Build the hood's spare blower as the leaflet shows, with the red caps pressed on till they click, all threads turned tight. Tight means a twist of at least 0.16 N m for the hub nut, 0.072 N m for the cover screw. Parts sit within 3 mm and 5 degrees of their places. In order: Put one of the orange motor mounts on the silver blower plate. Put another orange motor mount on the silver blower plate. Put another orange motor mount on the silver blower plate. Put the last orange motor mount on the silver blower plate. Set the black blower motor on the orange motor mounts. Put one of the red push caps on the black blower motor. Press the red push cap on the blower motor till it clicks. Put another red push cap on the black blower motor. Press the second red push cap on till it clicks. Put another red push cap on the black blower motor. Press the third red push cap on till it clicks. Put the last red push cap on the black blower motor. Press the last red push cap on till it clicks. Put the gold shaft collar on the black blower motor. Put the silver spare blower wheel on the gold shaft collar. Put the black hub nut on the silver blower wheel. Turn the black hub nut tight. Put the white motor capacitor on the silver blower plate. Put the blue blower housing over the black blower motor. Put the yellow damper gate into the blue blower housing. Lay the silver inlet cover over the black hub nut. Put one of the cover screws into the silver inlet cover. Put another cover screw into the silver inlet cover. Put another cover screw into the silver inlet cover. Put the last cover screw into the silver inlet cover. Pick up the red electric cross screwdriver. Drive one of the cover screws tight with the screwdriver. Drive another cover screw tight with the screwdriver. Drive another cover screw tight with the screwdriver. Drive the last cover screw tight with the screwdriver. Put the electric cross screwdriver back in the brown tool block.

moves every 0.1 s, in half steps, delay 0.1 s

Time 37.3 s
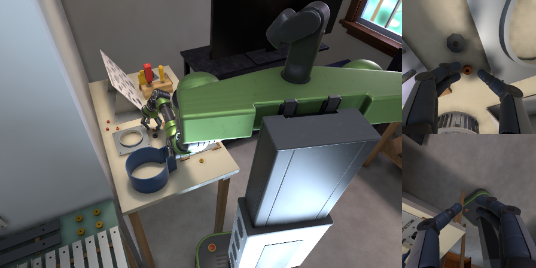C545 R584731501500600500590500456024t500479646i512520647m488520647e607724421 L432762522500600500400500510030t500524646i512477646m488477647e480708439

hold
hold
hold
Lt500495500i500504500m500505500
hold
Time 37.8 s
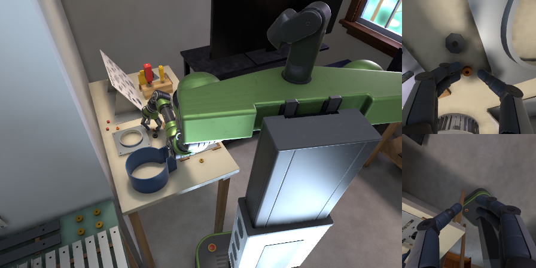C545 R584731501500600500590500456024t500479646i512520647m488520647e607724421 L432762522500600501400500510030t500524645i512477646m488477646e480708439

Li500504500
Lt500495500i500504500m500505500
Lt500495500i500504500m500505500
Lt500495500i500504500m500505500
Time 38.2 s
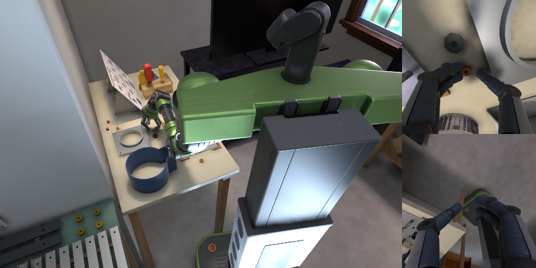C545 R584731501500600500590500456024t500479646i512520647m488520647e607724422 L432762522499600501400499510022t500521646i512482646m488483646e480708439

Lt500494500i500504500m500505500
Lt500494500i500504500m500505500
Lt500494500i500504500m500505500
Lt500494499i500504500m500505500
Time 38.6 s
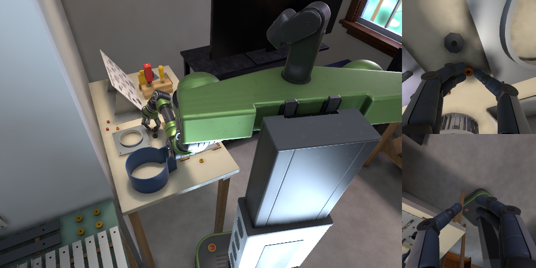C545 R584731501500600500590500456024t500479646i512520647m488520647e607724421 L432762522499600501400499510012t500517646i512486646m488489647e480708439

Lt500499499i500505500m500501500
Lt500497499i500501500m500501499
Lt500494498i500502499m500504498
Lt500490497i500503498m500506498
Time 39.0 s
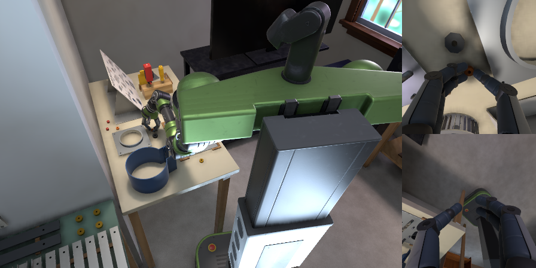C545 R584731501500600500590500456024t500479646i512520647m488520647e607724421 L432762522499600501400499510009t500516646i512489647m488491647e480708439

Lt500489496i500505497m500507497
hold
Li500506498
hold
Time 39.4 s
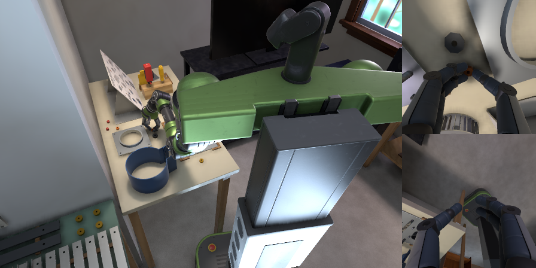C545 R584731501500600500590500456024t500479646i512520647m488520647e607724421 L432762522499600501400499510007t500514645i512489646m488492646e480708439

hold
L502496498
L504484497
L504462497
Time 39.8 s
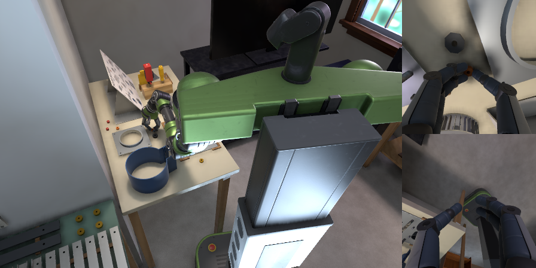C545 R584731501500600500590500456024t500479646i512520647m488520647e607724421 L432762522500600501400500510007t500514645i512489646m488492646e480708439

L508438499
L520414499
L536396499
L548382500
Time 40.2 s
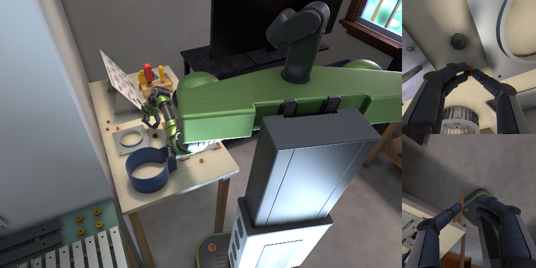C545 R584731501500600500590500456024t500479646i512520647m488520647e607724421 L433755522500600501400500510007t500514645i512489646m488491646e481708439

L559378500
L573382502
L589392502
L607416504t500493497i500507497
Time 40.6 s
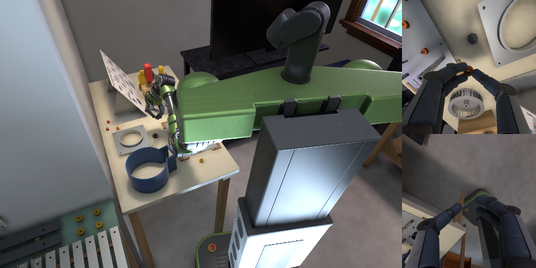C545 R584731501500600500590500456024t500479646i512520647m488520647e607724421 L441736522500600501400500510007t500514645i512489646m488491646e483707441

L624442505
L634474506
L638502506
L634534506
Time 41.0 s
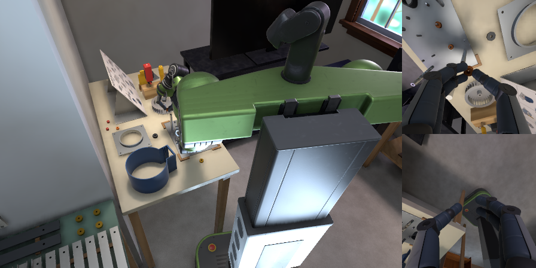C545 R584731501500600500590500456024t500479646i512520647m488520647e607724421 L459725523500600501400500510007t500514645i512489646m488491646e490707444

L624562505
L607590504
L591606502
L571612501500502500500
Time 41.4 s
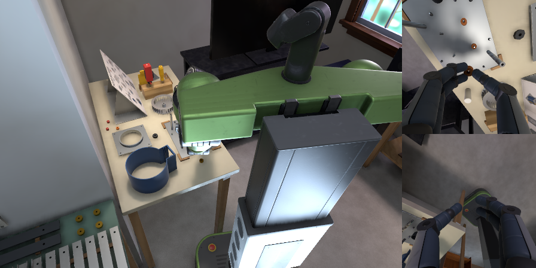C545 R584731501500600500590500456024t500479646i512520647m488520647e607724421 L479732525500600501400500510007t500514645i512489646m488491646e498708442

L553606501
L533586502
L518564500
L506538497
